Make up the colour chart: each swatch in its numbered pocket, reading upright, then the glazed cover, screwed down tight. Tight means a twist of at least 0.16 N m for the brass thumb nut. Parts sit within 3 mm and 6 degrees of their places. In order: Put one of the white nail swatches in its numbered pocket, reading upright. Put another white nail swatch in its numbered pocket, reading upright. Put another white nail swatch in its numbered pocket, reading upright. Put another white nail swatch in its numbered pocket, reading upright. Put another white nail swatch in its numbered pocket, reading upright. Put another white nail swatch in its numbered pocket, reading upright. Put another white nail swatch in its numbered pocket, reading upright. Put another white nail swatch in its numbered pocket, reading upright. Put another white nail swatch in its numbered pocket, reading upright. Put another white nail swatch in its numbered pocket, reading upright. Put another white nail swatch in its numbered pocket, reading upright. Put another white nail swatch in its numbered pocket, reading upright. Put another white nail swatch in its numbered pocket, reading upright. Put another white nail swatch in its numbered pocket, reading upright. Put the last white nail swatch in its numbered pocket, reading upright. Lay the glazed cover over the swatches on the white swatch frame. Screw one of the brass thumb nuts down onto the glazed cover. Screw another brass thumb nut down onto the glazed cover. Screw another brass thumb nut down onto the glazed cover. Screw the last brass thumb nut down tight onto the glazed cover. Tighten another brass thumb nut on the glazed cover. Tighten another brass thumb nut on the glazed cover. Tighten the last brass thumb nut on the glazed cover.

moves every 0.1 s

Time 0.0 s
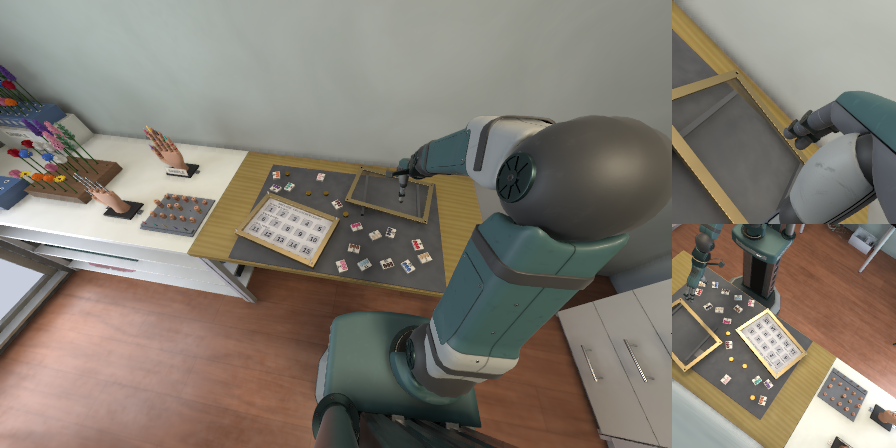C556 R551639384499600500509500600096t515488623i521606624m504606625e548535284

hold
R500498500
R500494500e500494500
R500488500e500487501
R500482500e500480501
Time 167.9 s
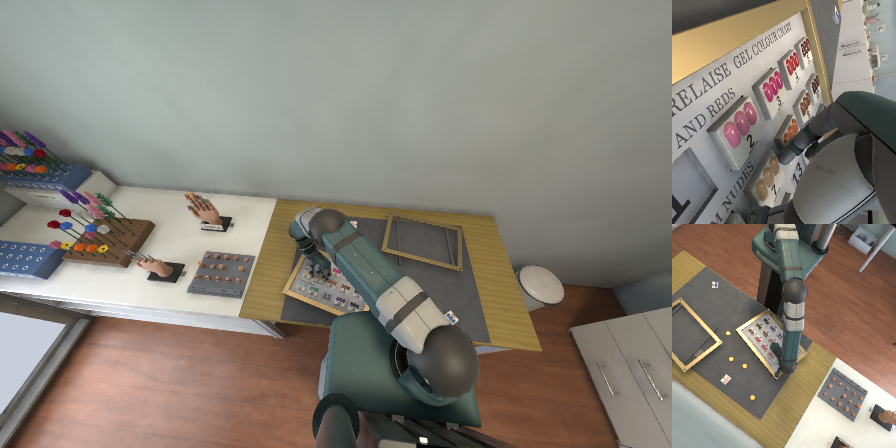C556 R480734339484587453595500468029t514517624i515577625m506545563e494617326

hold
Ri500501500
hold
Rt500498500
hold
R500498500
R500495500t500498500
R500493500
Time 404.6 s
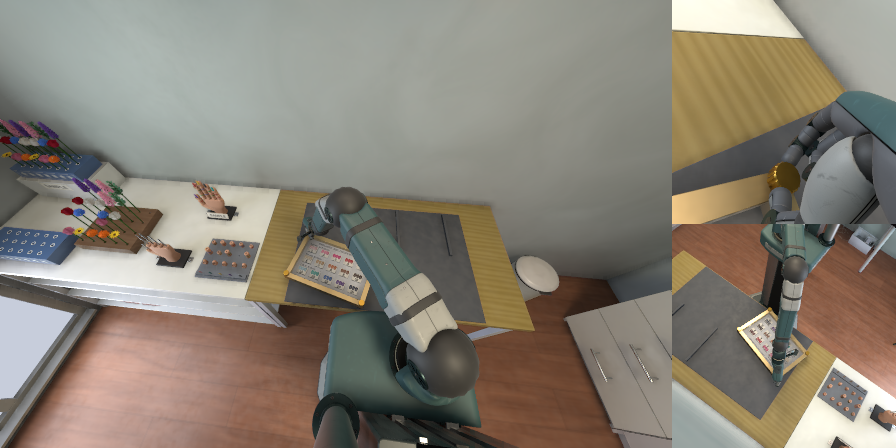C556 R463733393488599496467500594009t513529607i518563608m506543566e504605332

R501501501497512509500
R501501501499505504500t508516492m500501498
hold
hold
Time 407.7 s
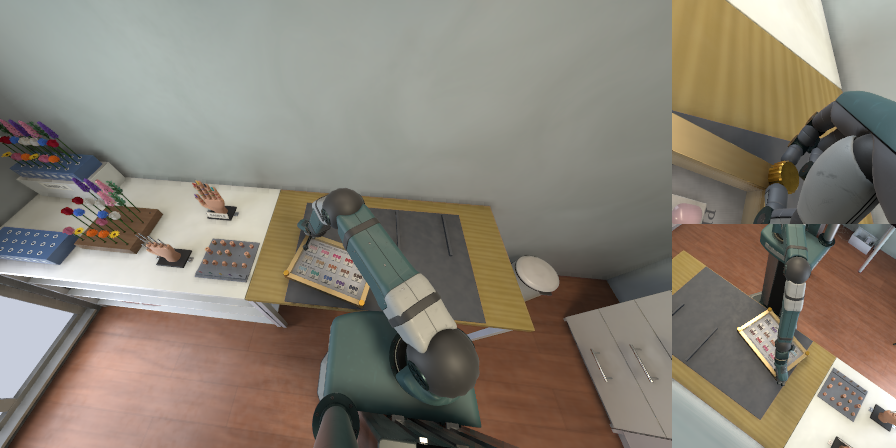C556 R464733394515597517426500568009t517529606i518563608m506543572e503604331

R501499500492515508500t501510496i502490495m500500497
R501499501491519511500t502512495i502488494m500500497
R501500501491520512500t502513494i502487493m500500497
R501500501492521513500t503515493i502485492m500500497
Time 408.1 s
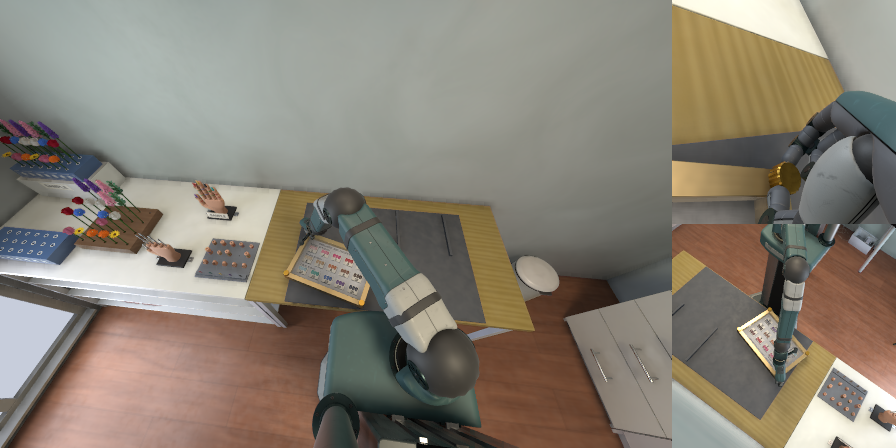C556 R464733393504600503444500583009t515529607i518563608m507543569e503604331

R502500501493521513500t505516491i503484491m500500497
R502500501494520514500m500500497
R502500501495519513500m500500497
R502500500497512509500t507516492
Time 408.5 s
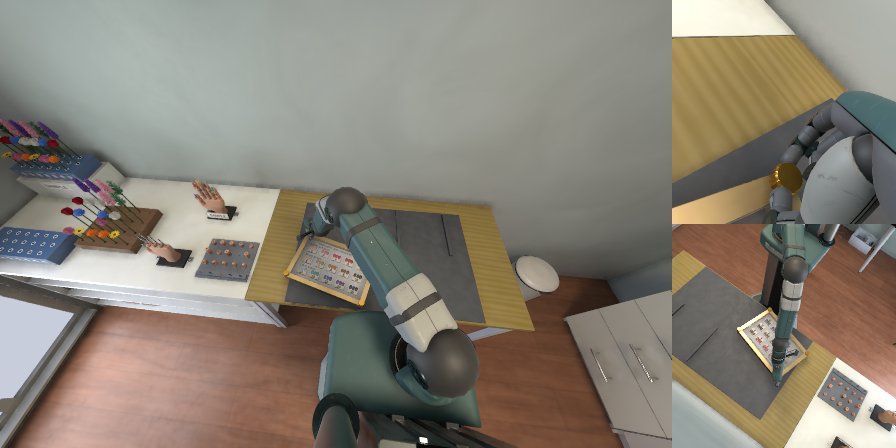C556 R463733393483598495472500596009t513529607i518563608m507543565e504605332

hold
Rt508516492m500501499
R502500501500500500500
Rt506512495i502487494
Rt502504498i500495498
Rt500499500i500501500m500499501
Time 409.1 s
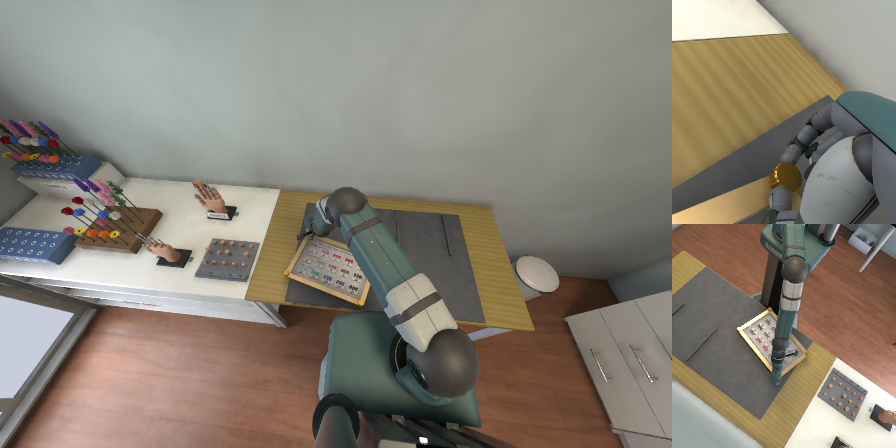C556 R463733393482598495474500596009t513530607i518563608m507544563e504605332

Rt499497500i499503500
Rt499494500i500505500
Rt500485500i498516499m500500505
Rt501488500i498513499m500500506
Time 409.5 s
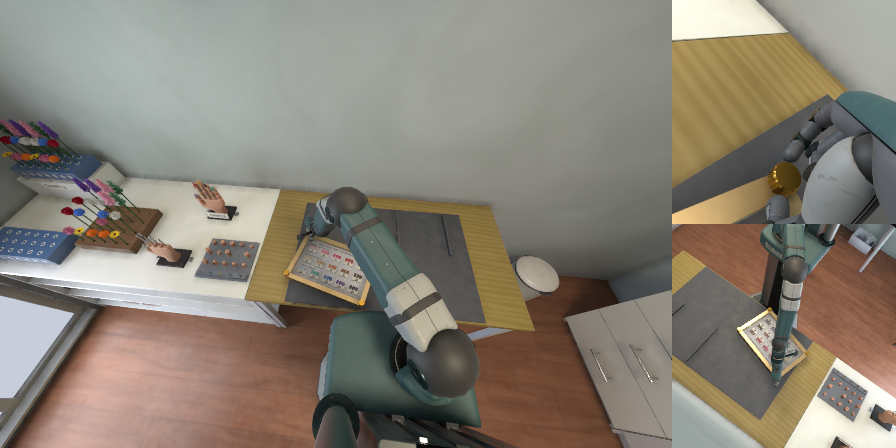C556 R463733393482598495474500597024t512520607i517573608m507543567e505605332

Rt502493500i498508499m500500506
Rt503499500m500500505
Rm500500504
hold
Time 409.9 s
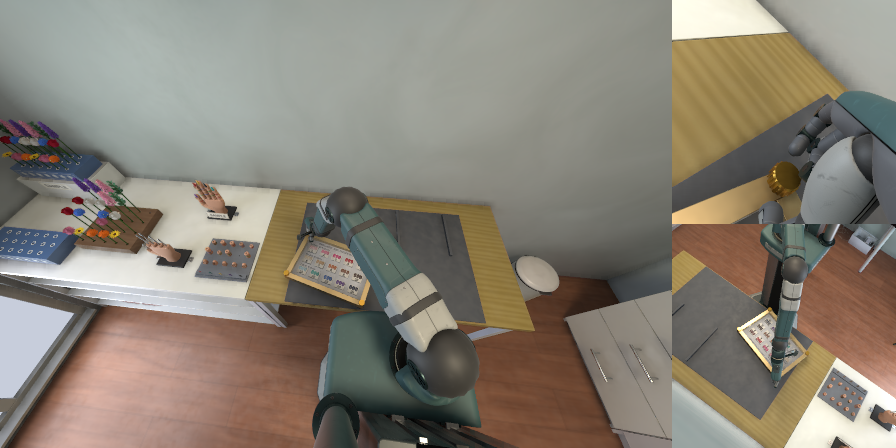C556 R464733393482598495474500597029t516516607i516578607m507543573e505605332

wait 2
Rm500500501
R500498499
R500492499
R500483500
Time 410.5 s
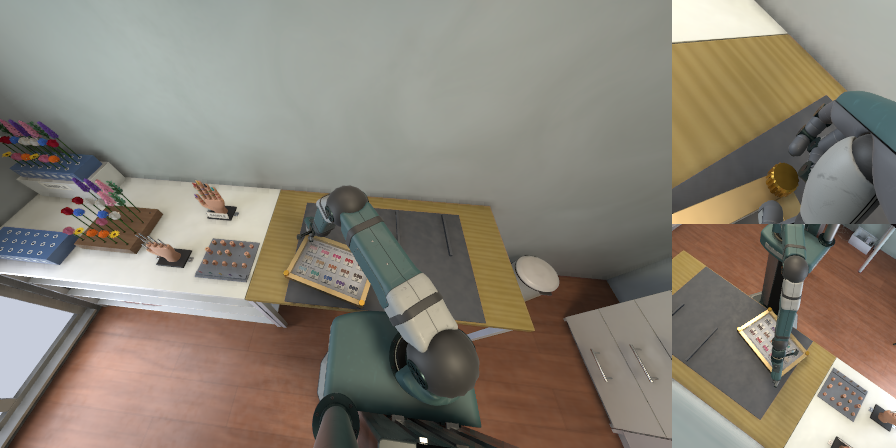C556 R464731393482598495474500597029t516516607i516578607m507543574e505603332

R500470500
R502461498
R506455490500499499500
R511456480500498498500
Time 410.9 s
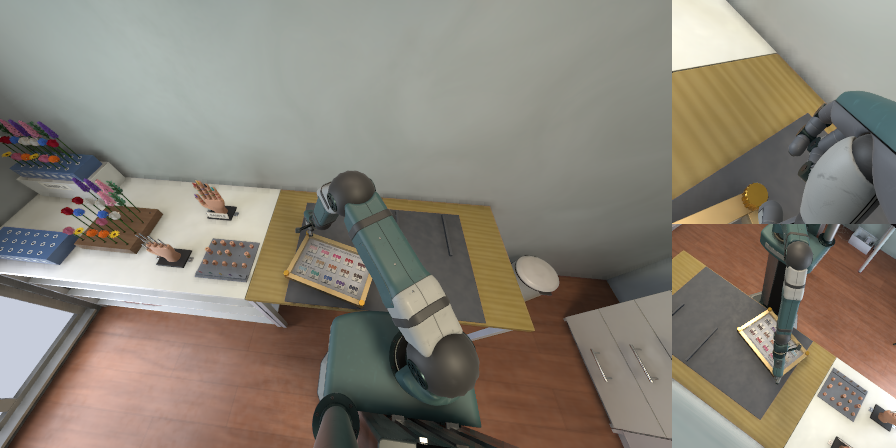C556 R465715391482598496473500596029t516516607i516578607m507543574e506590329

R518465468501496497500
R524476458501495496500
R527488453501494495500
R528496451501494495500
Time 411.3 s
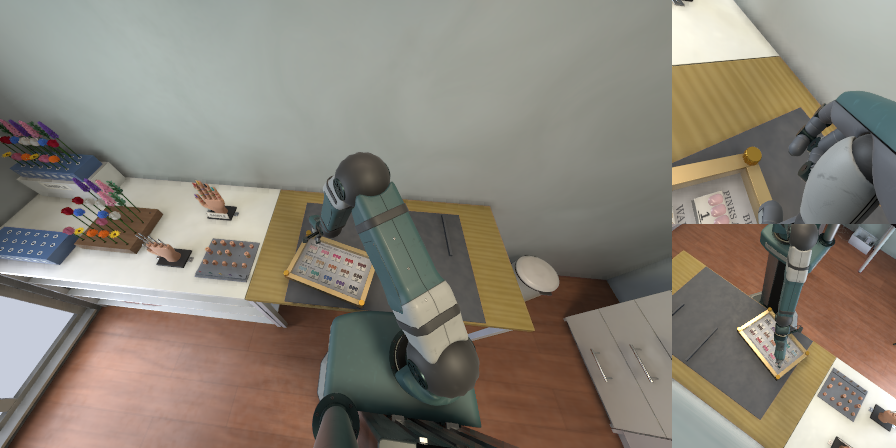C556 R475706374488599497466499594029t516516607i516578607m507543574e510574323

R528501450501494495500
R528501450501494495500
R527500451501494495500
R527500452501494496500
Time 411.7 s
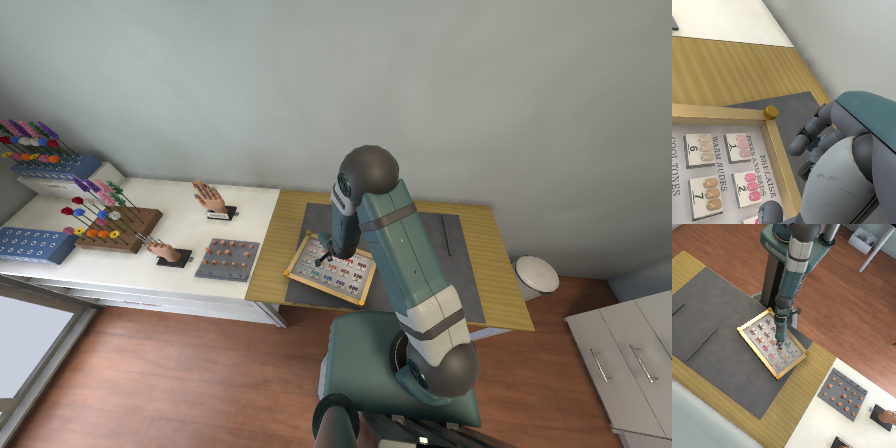C556 R486706357494600498459499591029t516516607i516578607m507543574e512567320

R526501454501494496500
R525501457501495496500
R519500468500496497500
R512500479500497498500
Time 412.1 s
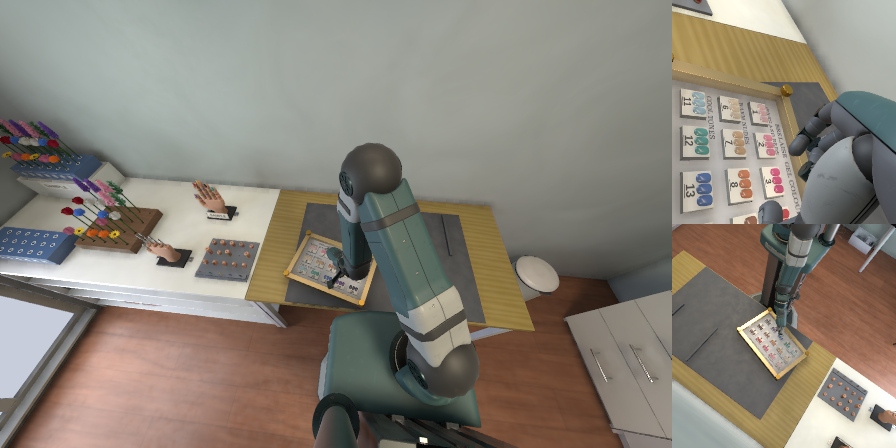C556 R497706339499600500453500588029t516516607i516578607m507543574e513566319

R505501491
R502501496
R500500500
hold
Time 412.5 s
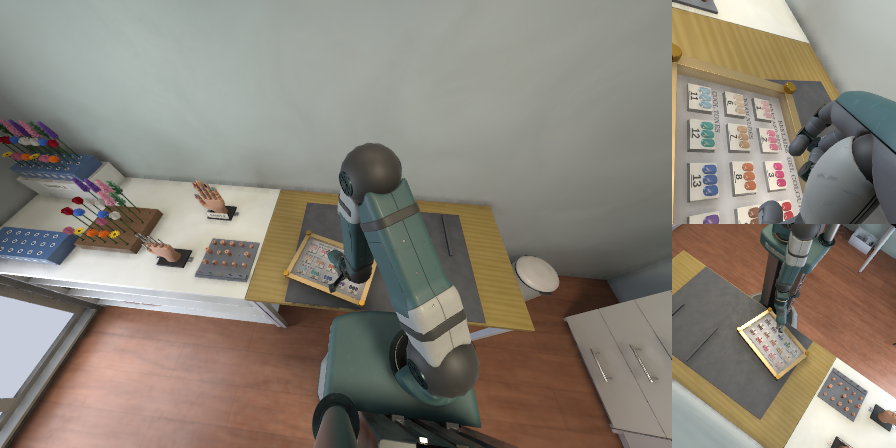C556 R498707338500600500452500588029t516516607i516578607m507543574e513566319

R500500501500500500500
hold
R500500500
hold
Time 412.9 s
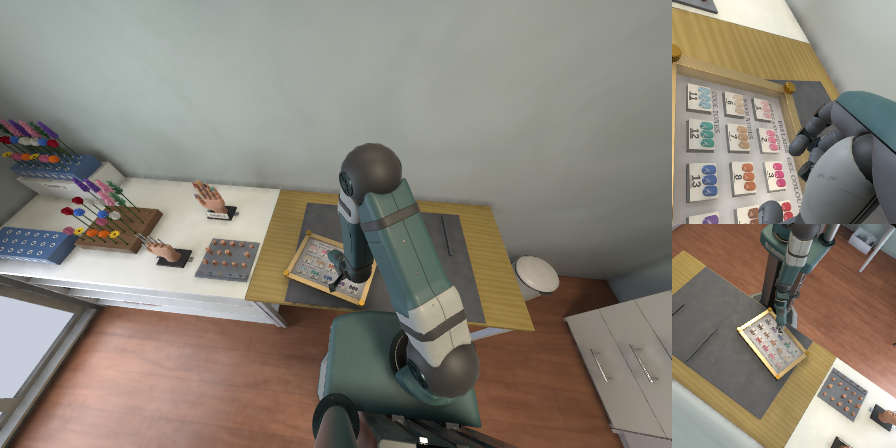C556 R498707338500600500452500588029t516516607i516578607m507543574e513566319

hold
hold
hold
hold
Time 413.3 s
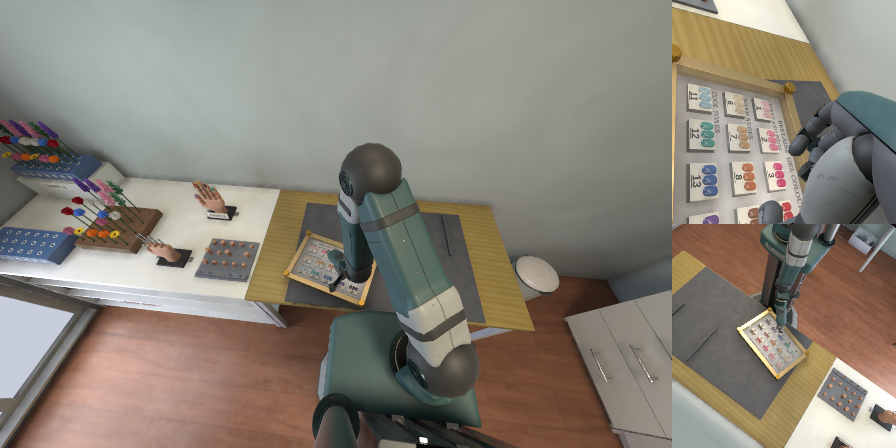C556 R498707338500600500452500588029t516516607i516578607m507543574e513566319

done
